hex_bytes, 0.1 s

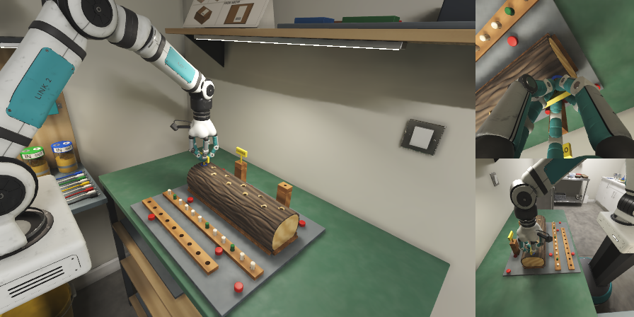R -117 408 856, 0 100 0, 74 0 67, 19, tips 0 -10 145, 11 -3 147, 11 18 147, -10 18 147, -9 -2 150. Base. Camera 561, 2 43 90, 100 -4 0

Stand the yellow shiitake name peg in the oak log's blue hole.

7FE7FF805800800800D3280077380088E7CC80C8278408007D084080B75B7CD7FF800800800
